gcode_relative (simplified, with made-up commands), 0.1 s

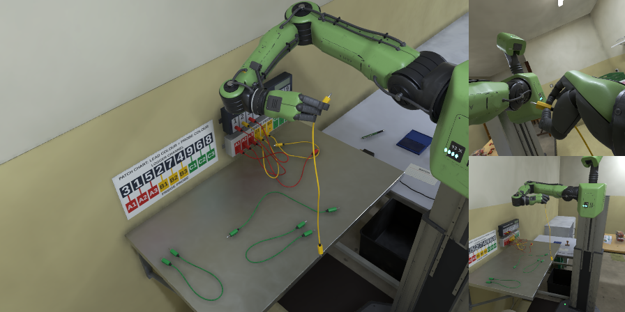R 238 -273 509, -83 45 -33, 28 85 45, 2, tips 18 35 106, 19 57 108, 7 46 62, -10 44 55. Base. Camera 792 281 1030, -36 -67 -65, -84 54 -8

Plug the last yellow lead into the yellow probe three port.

G91 G1 X-1.0 Y-0.6 Z0.2 A0.0 B0.0 C0.0 S0.0
M100 (base) 0.0 0.0 -1.6
